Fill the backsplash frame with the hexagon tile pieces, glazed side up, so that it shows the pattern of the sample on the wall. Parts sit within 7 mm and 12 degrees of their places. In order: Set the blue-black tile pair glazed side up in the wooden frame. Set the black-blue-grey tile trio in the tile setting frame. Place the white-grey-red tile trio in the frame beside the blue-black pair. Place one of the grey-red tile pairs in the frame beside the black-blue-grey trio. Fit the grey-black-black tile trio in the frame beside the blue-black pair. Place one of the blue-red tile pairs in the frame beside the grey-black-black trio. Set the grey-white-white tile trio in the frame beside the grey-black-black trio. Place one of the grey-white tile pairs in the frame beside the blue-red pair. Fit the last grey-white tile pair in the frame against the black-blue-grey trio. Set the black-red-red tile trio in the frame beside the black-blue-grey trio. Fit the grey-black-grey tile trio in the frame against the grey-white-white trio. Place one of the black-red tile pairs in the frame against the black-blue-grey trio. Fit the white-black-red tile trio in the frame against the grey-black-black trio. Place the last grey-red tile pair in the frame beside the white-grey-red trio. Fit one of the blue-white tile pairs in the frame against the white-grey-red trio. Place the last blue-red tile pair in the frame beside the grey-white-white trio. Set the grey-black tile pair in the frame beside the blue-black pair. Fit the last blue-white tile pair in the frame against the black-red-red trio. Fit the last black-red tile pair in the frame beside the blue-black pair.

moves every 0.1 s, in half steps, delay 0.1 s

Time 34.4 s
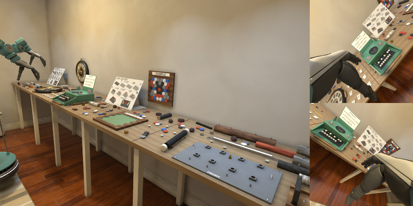C513 R268542586500600500580500560096t515488623i521606624m504606625e210451528 L223522687500600500420500439096t515512623i521394624m504394625e155483726

hold
Lm500502500
Li498500500m500519499
Li496500500m500544485
Li495500500m501555462
Lm502540457
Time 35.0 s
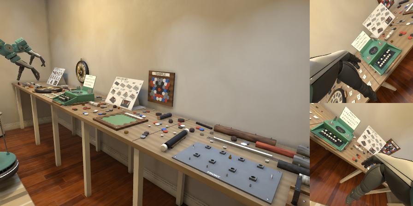C513 R268542586500600500580500560096t515488623i521606624m504606625e210451528 L223522687500600500420500439086t515512623i518395624m504428617e155483726

Li498500500m502517469
Lm501504487
Lm500501493
hold
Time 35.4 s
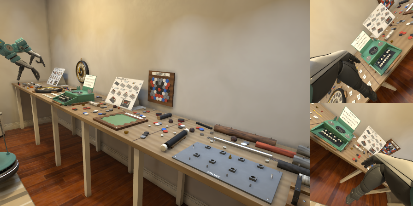C513 R268542586500600500580500560096t515488623i521606624m504606625e210451528 L223522687500600500420500439072t515512623i516395624m506456578e155483726

Rm500498500 Lm500500497
Ri498500500m500481499
Ri496500500m500456485
Ri495500500m501445462
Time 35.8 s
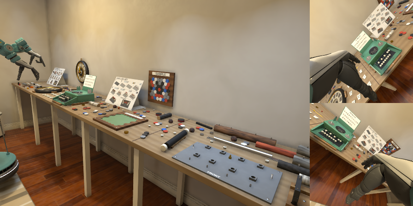C513 R268542586500600500580500560096t515488623i520606624m504593625e210451528 L223522687500600500420500439072t515512623i516394624m506456575e155483726

Rm502460456
Ri498500500
hold
Rm501499494
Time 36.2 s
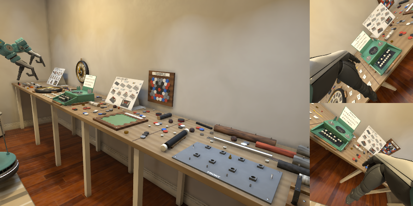C513 R268542586500600500580500560071t515488623i516605624m506544580e210451528 L223522687500600500420500439072t515512623i516394624m506456575e155483726

Rm500500495
Re500516485
Re498540462
Re498558452
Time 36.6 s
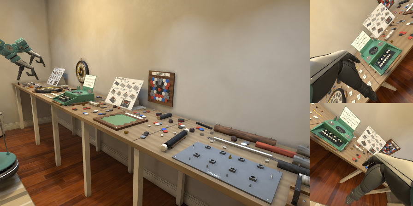C513 R268542587500600500580500560072t515488623i516605624m506544574e210452527 L223522687500600500420500439072t515512623i516394624m506456575e155483726

Re500564452
Re501566460
Re501564466
Re501562470
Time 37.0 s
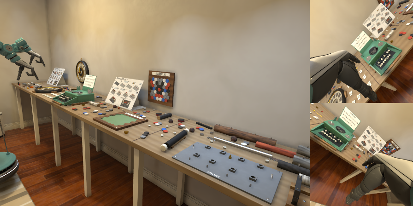C513 R268542586500600500580500561072t515488623i516605624m506544574e210465517 L223522687500600500420500439072t515512623i516394624m506456575e155483726

Re501558475
Re503554482
Re500550483
Re503546488
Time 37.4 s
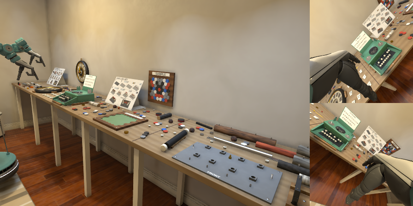C513 R268542586500600500580500560072t515488623i516605624m506544574e210477512 L223522687500600500420500439072t515512623i516394624m506456575e155483726

Re502542490
Re501538492
Re502538494
Re503536497
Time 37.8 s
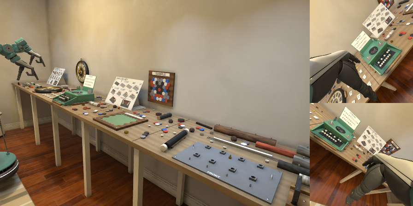C513 R268542586500600500580500560072t515488623i516605624m506544574e211486510 L223522687500600500420500439072t515512623i516394624m506456575e155483727

Re503536497
Re503530499
Re501520498
hold
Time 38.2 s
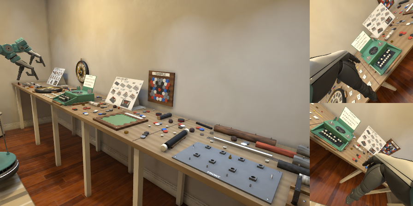C513 R268542586500600500580500560072t515488623i516605624m506544574e211494509 L223522687500600500420500439072t515512623i516394624m506456575e155483726

hold
hold
L500502500
R502508501e500502500 L500510500e506522502
R502522501e499502502 L502522501e512550503
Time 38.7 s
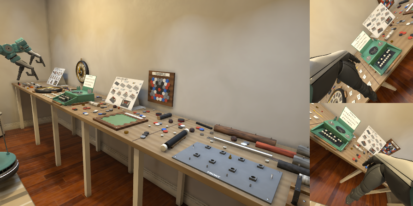C513 R268542586500600500580500561072t515488623i516605624m506544574e211495509 L223522687500600500420500439072t515512623i516394624m506456575e155483726

R502536501e499508504 L502536501e516568504
R502544501e499510504 L502546501e517576505
R500552500e498512506 L500552500e517578505
R500550500e500516506 L500550500499500502500e516572504
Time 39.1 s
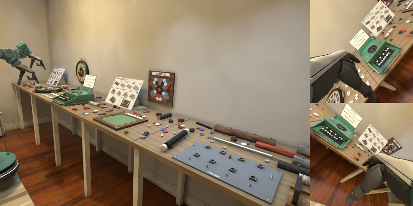C513 R268550587500600500580500560072t515488623i516605624m506544574e211496510 L224531687500600500420500439072t515512623i516394624m506456575e158497727

R500538500499500502500e498518506 L502540501e514558503
R500538500e498518506 L502538501e514558503
R500540500e498520506 L500538500e516558504
R500540500e495520507 L500540500e516558504
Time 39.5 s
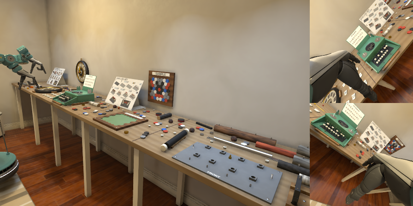C513 R268560587499600500580501560072t515488623i516605624m506544574e211500511 L224540687499600499420499439072t515512623i516394624m506456575e161511728

R500540500e495520507 L500540500e516560504
R500540500e496518509 L500542500e516560504
R500540500e496516509 L500540500e516558502
R500538500e494516509 L500538500e516552504
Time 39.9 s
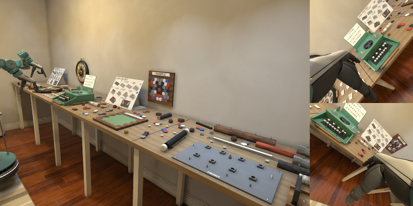C513 R268568587499600500580501560072t515488623i516605624m506544574e210504512 L224549687499600499420499440072t515512623i516394624m506456575e165523729

R500540500e496514511 L500540500e514542508
R498540499e493512512 L498540499e513534510
R498538499e492510514 L498538499e513530512
R500530500501500498500e490508515 L498530499e513524510
